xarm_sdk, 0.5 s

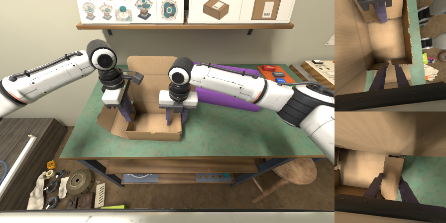R 461 -35 38, 0 2 -100, -4 -100 -2, 50. L 469 154 81, 1 -5 -100, -100 4 -1, 27. Base. Head 0 52. Camera 144 0 514, 62 0 -78, 0 -100 0
right.set_servo_cartesian([460.7, -35.3, 38.0, -178.8, 0.1, -2.5])
right.set_gripper_position(331)
left.set_servo_cartesian([468.8, 153.9, 81.4, -179.6, -3.0, -92.4])
left.set_gripper_position(183)
base.move(0.0, 0.0, 0.0)
head.move(-0.1, 51.7)

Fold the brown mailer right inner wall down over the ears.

right.set_servo_cartesian([461.2, -35.2, 36.0, -180.0, -0.1, -2.5])
left.set_servo_cartesian([468.1, 154.8, 75.5, -179.9, -2.9, -92.3])
left.set_gripper_position(189)
